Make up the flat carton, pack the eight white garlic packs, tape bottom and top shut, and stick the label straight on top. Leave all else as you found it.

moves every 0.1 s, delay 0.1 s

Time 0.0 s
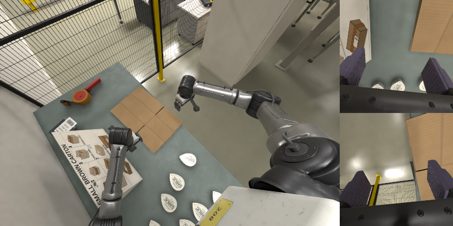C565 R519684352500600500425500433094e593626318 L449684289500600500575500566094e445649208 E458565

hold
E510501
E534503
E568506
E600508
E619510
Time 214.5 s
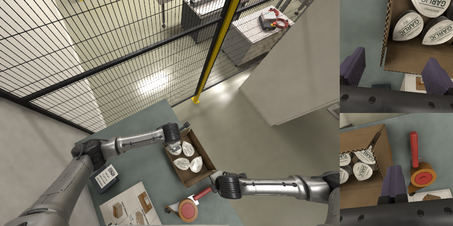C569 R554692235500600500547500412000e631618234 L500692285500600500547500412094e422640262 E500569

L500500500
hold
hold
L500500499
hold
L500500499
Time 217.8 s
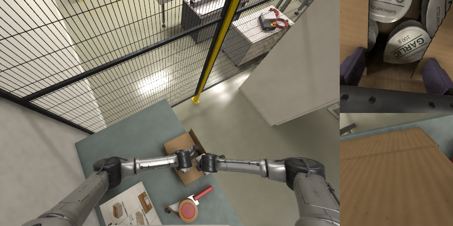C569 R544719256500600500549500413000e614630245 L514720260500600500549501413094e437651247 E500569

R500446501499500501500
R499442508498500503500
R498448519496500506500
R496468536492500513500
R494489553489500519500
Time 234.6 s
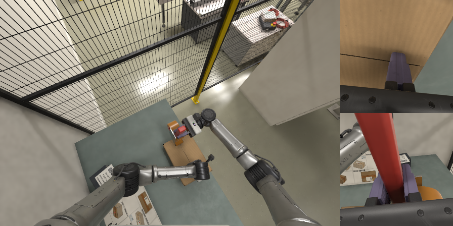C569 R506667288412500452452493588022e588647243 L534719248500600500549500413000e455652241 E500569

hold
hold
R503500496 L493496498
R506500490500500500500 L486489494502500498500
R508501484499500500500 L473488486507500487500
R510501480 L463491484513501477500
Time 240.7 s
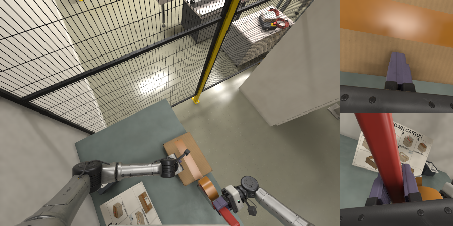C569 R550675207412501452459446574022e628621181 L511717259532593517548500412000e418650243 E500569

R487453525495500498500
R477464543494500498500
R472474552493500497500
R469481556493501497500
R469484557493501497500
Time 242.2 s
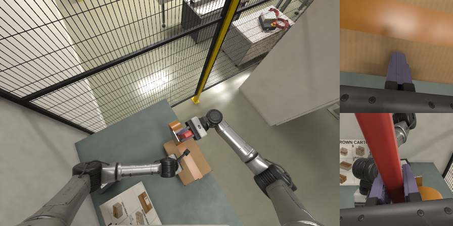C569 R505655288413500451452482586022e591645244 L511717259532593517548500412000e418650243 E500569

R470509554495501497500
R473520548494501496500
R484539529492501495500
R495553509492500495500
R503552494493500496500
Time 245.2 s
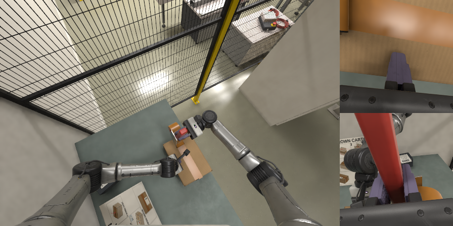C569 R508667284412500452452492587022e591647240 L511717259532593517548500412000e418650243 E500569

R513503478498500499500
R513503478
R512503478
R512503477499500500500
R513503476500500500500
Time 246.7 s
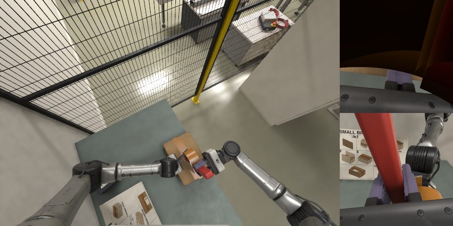C569 R529667245412500452454471584022e616639206 L511717259532593517548500412000e418650243 E500569

R516505471506500503500e515486481
R516506471506500503500
R516506471506500503500
R516506472506500503500
R515505473505499503500
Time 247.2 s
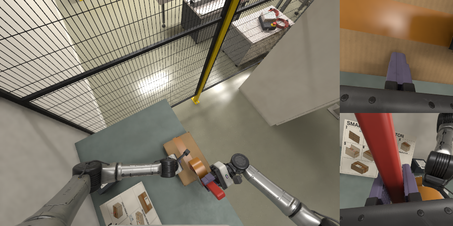C569 R536668232412500452457458580022e622633197 L511717259532593517548500412000e418650243 E500569

R514505475505499503500
R512505477504500502500
R511505479505500502500
R511506480505500503500
R511506481505500503500
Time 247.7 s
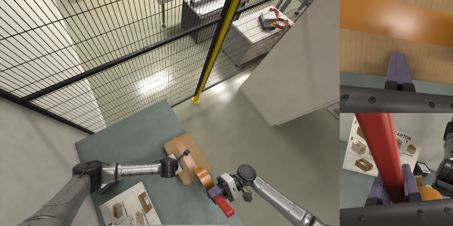C569 R543671219412500452460445574022e627626188 L511717259532593517548500412000e418650243 E500569

R511505481504500502500
R511505481504500502500
R510506482504499502500
R508507485506499504500
R506509488506500504500
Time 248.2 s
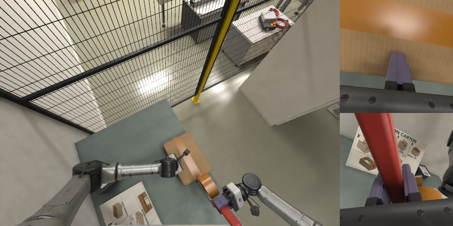C569 R548673211412500452462439569022e628622184 L511717259532593517548500412000e418650243 E500569

R505511489506500503500
R505512490506500503500
R505512492507500504500
R504514493507500504500
R503515494506500503500
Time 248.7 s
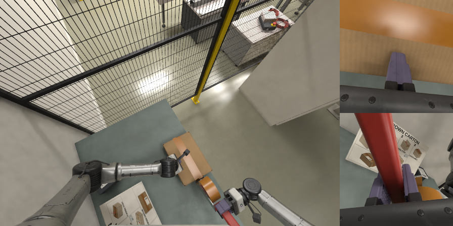C569 R551680206412500452466430562022e627623181 L511717259532593517548500412000e418650243 E500569

R502515495506500503500
R502516495507500503500
R502517496507500503500
R502518497505500503500
R501516501
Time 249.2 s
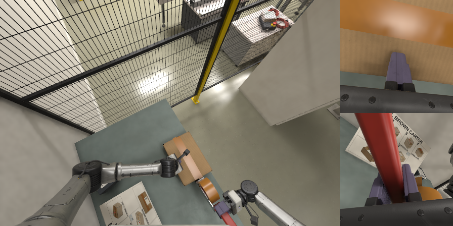C569 R552688203412500452470423556022e623627180 L511717259532593517548500412000e418650243 E500569

R497508506498499499500
R493498513494500496500
R490489518490500494500
R489484521488500493500
R490484520488500493500
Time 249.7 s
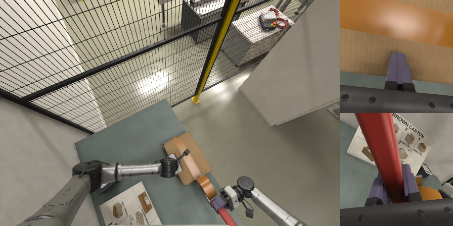C569 R548688209412500452463436567022e621630184 L511717259532593517548500412000e418650243 E500569

R492487516491500495500
R495492509
R498496504
R500499501502500502500
R500499501
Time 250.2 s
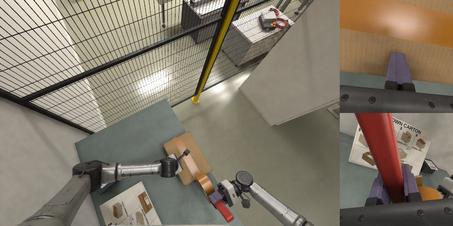C569 R546685214412500452460446574022e622630186 L511717259532593518548500412000e418650243 E500569

hold
R500499501503500501500
hold
R500500500
R500500499 L500502499
R504499493502500501500 L501494499
R509495485 L502485495500501500500
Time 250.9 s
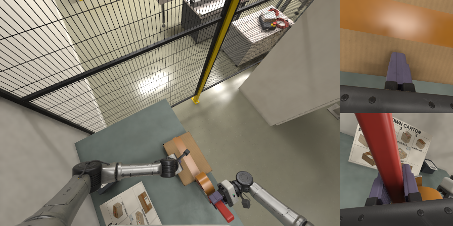C569 R546685213412500452460445573022e622630186 L511717259532593517548500412000e418650243 E500569

R513479477 L510479480499505500500
R516464477502500499500 L519480462499510501500
R524460486510498496500 L527489449498514501500e519507494
R533468498519495492500 L528498444498515500500e524508491
R540483513526492490500 L528503442498515501500e528509488
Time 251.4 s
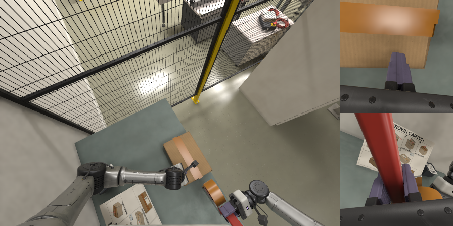C569 R557670205414513450454438564022e637609183 L520709240534594509531498405000e424652241 E500569

R544497524527490491500 L527504441498516501500
R546509533522488493500 L522503442497518504500
R546515539516487496500 L512501447497519508500
R545519542511487498500 L490496463498520517500
R543520543509488499500 L469492477498519525500
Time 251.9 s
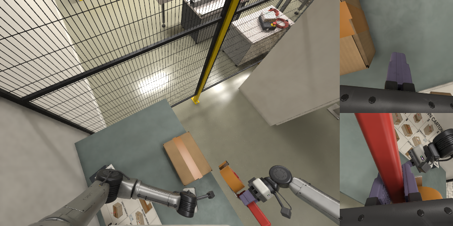C569 R578673219427539444438428531022e643599192 L529710214526596497504496400000e436655235 E500569

R541523543508488500500 L462486477496514526500e511498507
R540524543507487500500 L470480465493506522500e511502494
R539525543506488501500 L487478451491497514500
R538526544506488500500 L501478442489491506500
R538527544510489499500 L509478438489487502500
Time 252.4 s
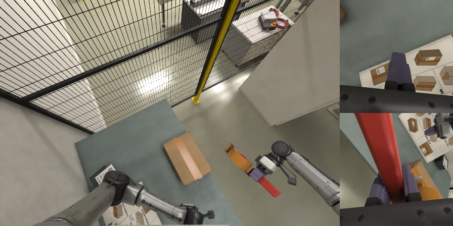C569 R602686244441546434433426507022e636617208 L516701192492598482496482402000e444657229 E500569

R537528545515489497500 L510478438489487501500
R535526543521490493500 L512477438489487501500
R531524540526492490500 L511478438489487501500e508502456
R525518532530495487500 L511478439490486501500e507500456
R520512525532498484500 L511478439490486500500e505498455
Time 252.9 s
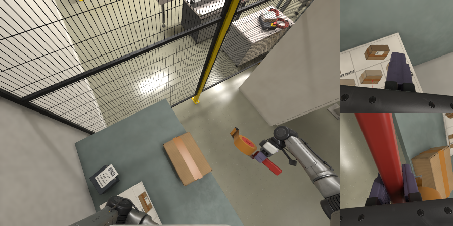C569 R618698263458572445426437475022e631622219 L521690163496593464517466408000e447659210 E500569

R514506518533500482500 L511478439489487500500
R510501514531501483500 L510479444490488500500
R506498511526501486500 L507484457492491501500
R504498507520501490500 L505489471495494500500
R501499505512501495500 L503495486
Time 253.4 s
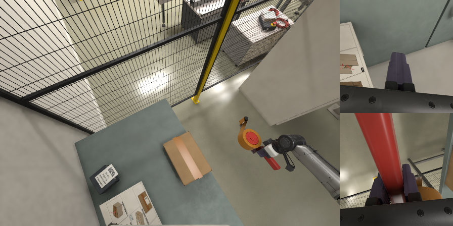C569 R624700270484598489414480453022e639612208 L526680136503586450535452420000e449657188 E500569

L501498495499499500500
hold
hold
hold
hold
L500500501
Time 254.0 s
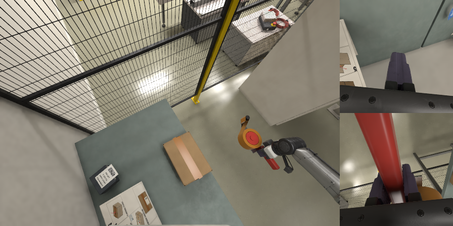C569 R624700271487599495413486453022e640610206 L526679134504586448537451421000e449656185 E500569

L500500502
hold
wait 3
B500499504
B499499510
B498499517
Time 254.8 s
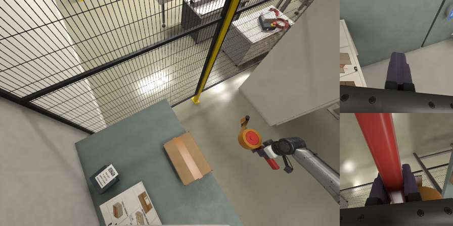C569 R624700271487599495413486453022e640610206 L526679134504586449537451421000e449656185 E500569

B498499524
B498499532
B497499539
L500500500 B497498545
B496498551
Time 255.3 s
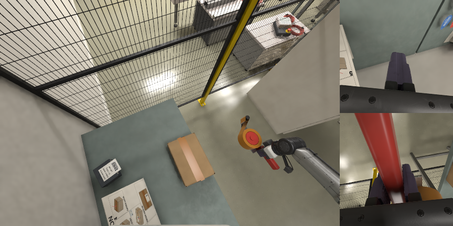C569 R624700271487599495413486453022e640610206 L526679134504586449537451421000e449656185 E500569

B495498557
B494498563
B494498568
B493498572
B492499576
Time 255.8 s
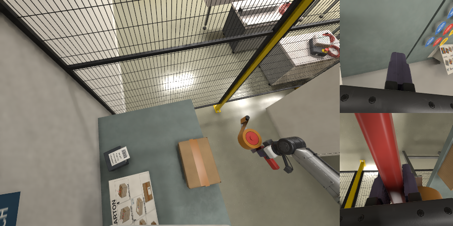C569 R624700271487599495413486453022e640610206 L526679134504586448537451421000e449656185 E500569

B491499580
B491499583
B491500585
B491500587
B490500588
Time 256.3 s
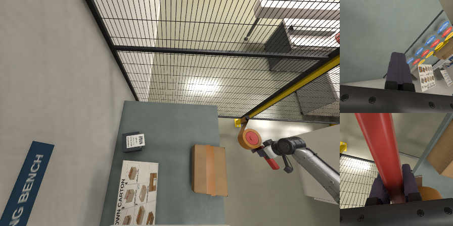C569 R624700271487599495413486453022e640610206 L526679134504586448537451421000e449656185 E500569

B490502588
B490503588
B491503588
B491503587
B492503584
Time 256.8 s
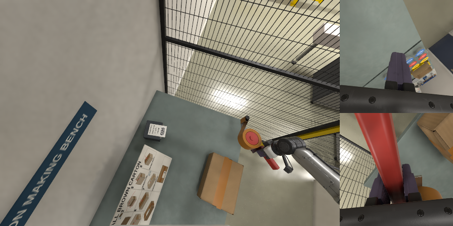C569 R624700271487599495413486453022e640610206 L526679134504586448537451421000e449656185 E500569

B492504581
R500498500502500500500 B493504578
B493504574
B495505570
B495505566
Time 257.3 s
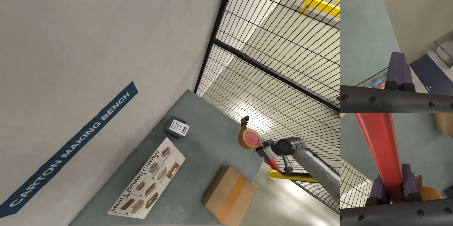C569 R624700271488599495413487453022e639610209 L526679134504586448537451421000e449656184 E500569

B495504561
R502499499500500501500 B496503555
B498503549
R500498502 B498503543
B498503536
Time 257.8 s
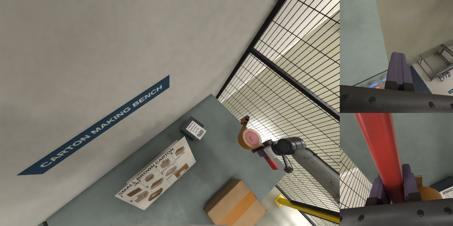C569 R624700271487599495413486453022e640610206 L526679134504586448537451421000e449656185 E500569

B498502529
B499501522
B500501514
B500501507
R500499500501500502500
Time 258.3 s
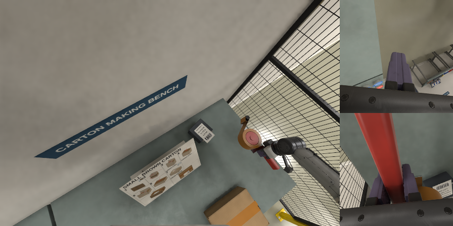C569 R624700271487599495413486453022e640610206 L526679134504586449537451421000e449656185 E500569

hold
hold
hold
hold
R505507502502497499500
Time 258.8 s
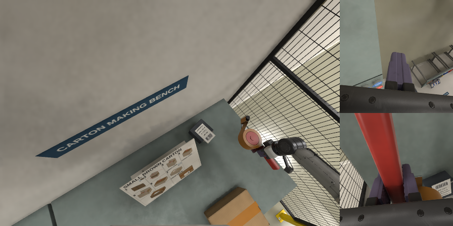C569 R624700271486599495413486453022e640610205 L526679134504586449537451421000e449656185 E500569

R511518505503494497500
R517534509503490495500
R521546511504488494500
R520552511505488494500
R516550508504490494500
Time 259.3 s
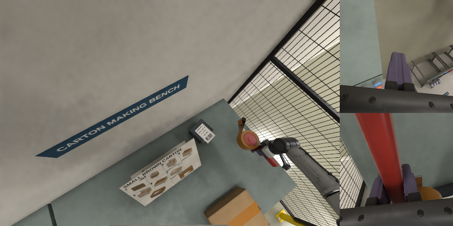C569 R631713274494600497419493442022e634619210 L526679134504586449537451421000e449656185 E500569

R510545505503494496500
R505539503502497499500
R502533500
R501528500
R500521500
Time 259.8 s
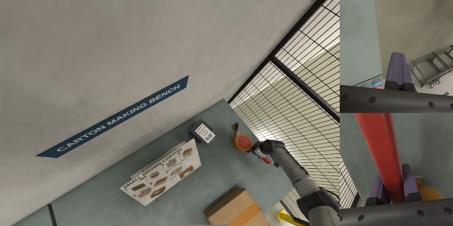C569 R636736277500600500425500434022e620634220 L526679134504586449537451421000e449656185 E500569

R500513500
R500506500
R500501500
hold
hold
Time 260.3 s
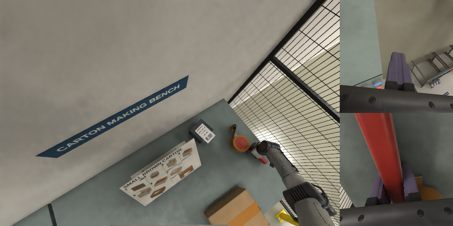C569 R636743277500600500425500434022e615638224 L526679134504586449537451421000e449656185 E500569

R500500500500500500514
hold
R500500500
hold
hold
hold
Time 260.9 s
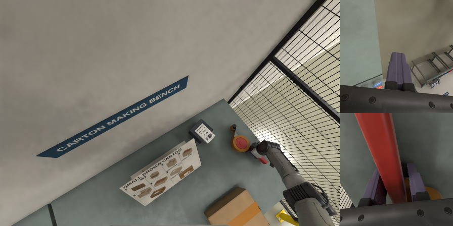C569 R636743277500600500425500433036e615638224 L526679134504586449537451421000e449656185 E500569

R500495500
R500486500
R501472500
R499456500501499500500
R493450500507493499500
R482455499515485499500
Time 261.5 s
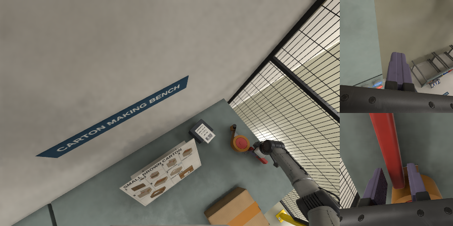C569 R635729277500600502426502432036e627628213 L526679134504586448537451421000e449656185 E500569

R471467498521478500500
R466478498524475500500
R465484499525474500500
R464487500525474499500
R462490502525474499500
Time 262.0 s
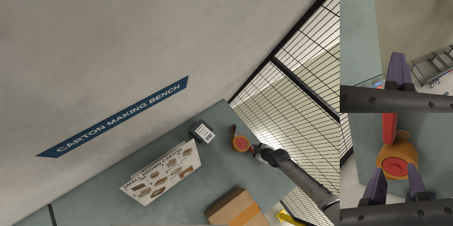C569 R622716276495594535454529416036e635618200 L526679134504586448537451421000e449656185 E500569

R460494505526474499500
R459499507526474500500
R457503510525474500500
R455507513525474499500
R452511515525475499500
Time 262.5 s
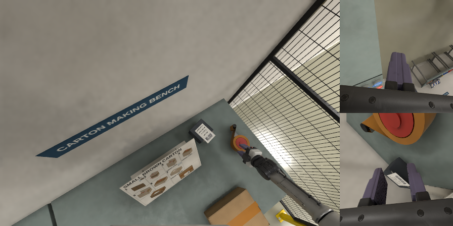C569 R601714279472570566493567426036e631622195 L526679134504586449537451421000e449656185 E500569

R451513515525475499500
R452514515525475499500
R458512513521478499500
R467509510516483500500
R481505506510489500500
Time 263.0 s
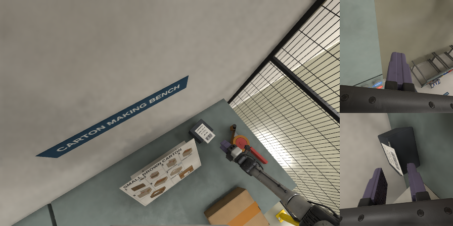C569 R575720287440538570521592468036e617638209 L526679134504586449537451421000e449656185 E500569

R493503502
R499501500
hold
hold
R495502504500500500496
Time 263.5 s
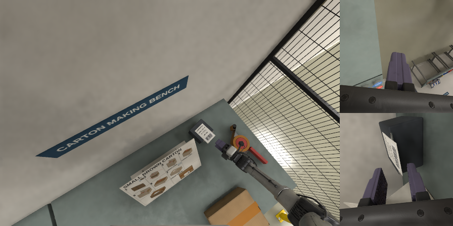C569 R572721288436534568523594475036e615639211 L526679134504586449537451421000e449656185 E500569

R490504508
R485505512
R485506513
R486506512
R487506512
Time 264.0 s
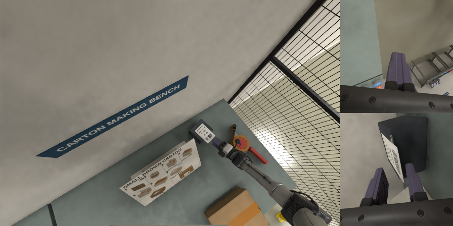C569 R567723292436534568523594475032e611642215 L526679134504586449537451421000e449656185 E500569

R490505510
R493503508
R496502504
hold
hold
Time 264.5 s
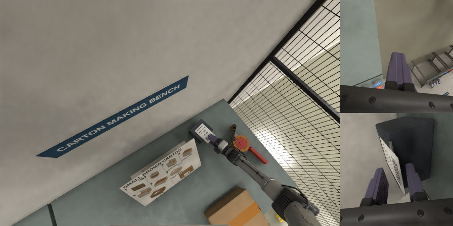C569 R562726297436534568523594475032e607644219 L526679134504586449537451421000e449656185 E500569

hold
R501500500500500500468
hold
hold
hold
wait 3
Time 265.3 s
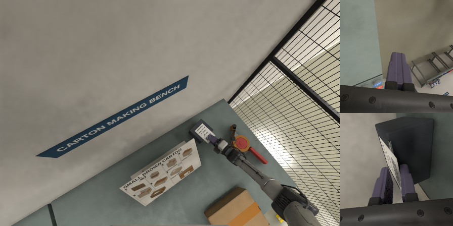C569 R562726297436534568523594475007e607644219 L526679134504586449537451421000e449656185 E500569

hold
R500502500
R500499500
R500494500
R499487501e513492498
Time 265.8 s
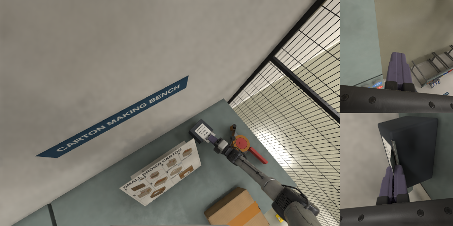C569 R562724297435534568523594476000e608644218 L526679134504586449537451421000e449656185 E500569

R499482501
R499479501
R499477501
R498474502
R499474502501501501500
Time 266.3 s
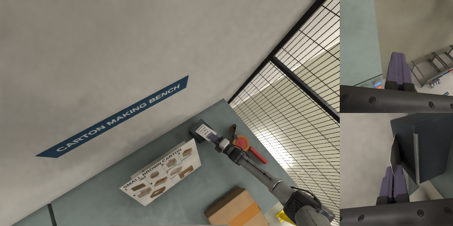C569 R562715298436534568523594475000e615639216 L526679134504586448537451421000e449656185 E500569

R506478493504506503500
R510483485506512505500
R503480486506520503500
R493474494504527499500
R490474498501528497500
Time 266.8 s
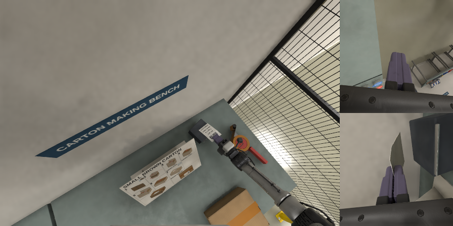C569 R563703294446527580516596478000e614640200 L526679134504586448537451421000e449656185 E500569

R494479497500524496500
R499486499500515497500
R500494500500507499500
hold
hold
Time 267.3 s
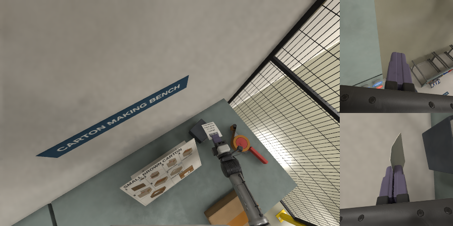C569 R561694294477528593512596474000e588649177 L526679134504586448537451421000e449656185 E500569

hold
hold
R500499500 L500499500
R500494500e500494500 L500494500e500494500
R500488500e500488500 L500488500e500488500
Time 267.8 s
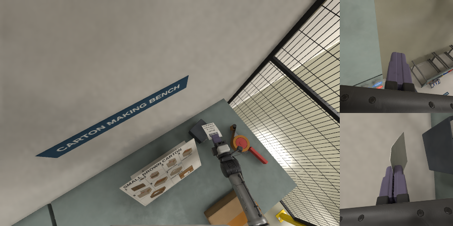C569 R561694294477528593512596474000e587649177 L526679134504586449537451421000e449656185 E500569

R500487500e500485500 L500486500e500485500
R500492500e500491500 L500492500e500490500
hold
hold
hold
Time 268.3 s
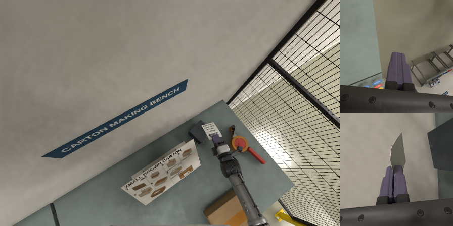C569 R561694294477528593512596474000e587649177 L526679134504586449537451421000e449656185 E500569

hold
hold
B500500497
B500500492
B499500485
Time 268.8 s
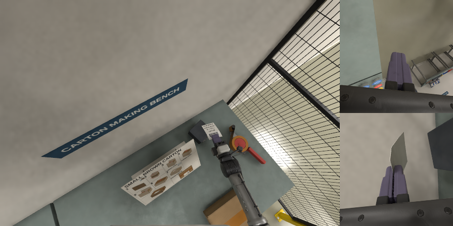C569 R561694294477528593512596474000e587649177 L526679134504586449537451421000e449656185 E500569

B499501477
B500502469
B499502461
B498501454
B499501448
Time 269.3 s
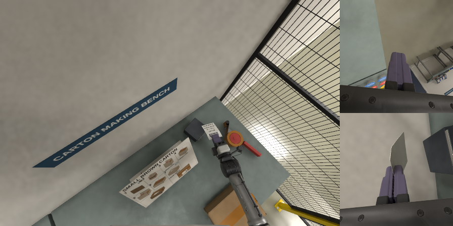C569 R560694294477528593512596474000e587649175 L526679134504586449537451421000e449656186 E500569

B499502442
B498502436
B497503431
B497503427
B497503423
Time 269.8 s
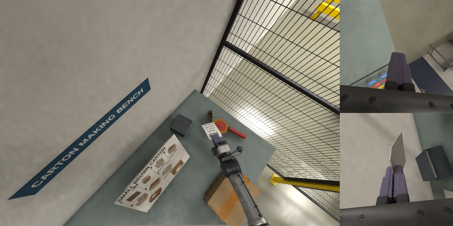C569 R561694294477528593512596474000e587649177 L526679134504586449537451421000e449656185 E500569

B497502420
B497502417
B496502414
B496502412
B496502412
